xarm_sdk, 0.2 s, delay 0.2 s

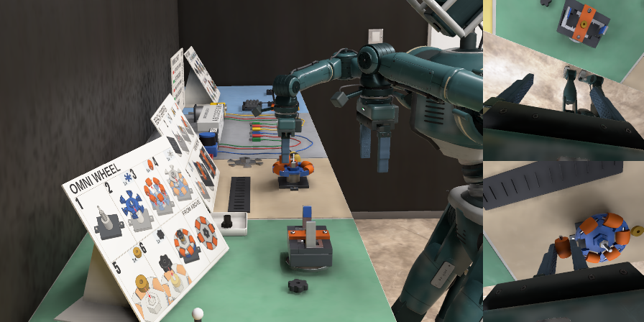R 423 -306 955, 2 0 -100, -14 -99 -1, 26. L 339 259 1088, 0 0 -100, 0 -100 0, 110. Base. Camera 778 1640 1454, -11 -96 -25, -99 12 -2
right.set_servo_cartesian([423.0, -305.8, 954.9, -179.7, -1.0, -7.9])
right.set_gripper_position(201)
left.set_servo_cartesian([338.7, 259.4, 1087.7, 179.9, 0.0, 0.1])
left.set_gripper_position(850)
base.move(0.0, 0.0, 0.0)

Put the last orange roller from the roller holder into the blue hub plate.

right.set_servo_cartesian([388.7, -336.3, 932.3, -179.8, 0.0, -7.5])
right.set_gripper_position(142)
left.set_servo_cartesian([338.6, 259.3, 1087.9, 180.0, 0.0, 0.1])
